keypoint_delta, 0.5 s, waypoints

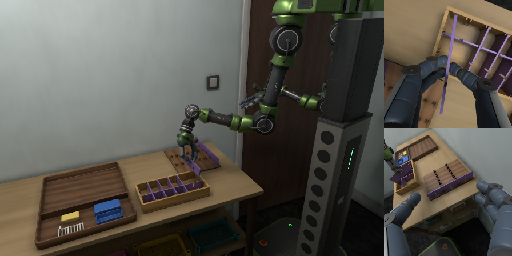R 304 511 1547, -87 48 -13, -4 19 98, 90, tips 0 -54 145, 12 53 147, -12 53 147. L -20 660 1166, 20 97 -12, -79 8 -61, 0, tips 0 8 145, 12 -7 147, -12 -8 146. Base. Camera 1592, -1 39 92, 100 2 0

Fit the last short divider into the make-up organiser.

R500500500500499496500501504t500500500i500500500m500500500 L489545504515480444520479437t500483492i500516493m500515492 B500500500
